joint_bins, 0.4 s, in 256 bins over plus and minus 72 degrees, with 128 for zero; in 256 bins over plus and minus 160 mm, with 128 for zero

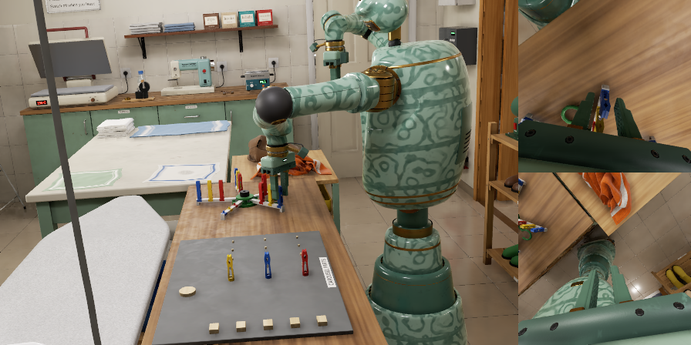R joints 131 45 -91 130 -92 113 -132, 299 -159 328, 0 0 -100, 0 -100 0, 21. L joints 101 60 -119 130 100 -84 81, 345 255 59, 0 1 -100, 26 97 1, 33. Torso joints 369. Base. Camera -371 1798 598, 44 -86 -27, -90 -44 -7

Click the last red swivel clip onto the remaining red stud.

128 128 128 128 128 128 128 49 133 129 129 130 135 124 129 77 128 128 128 128
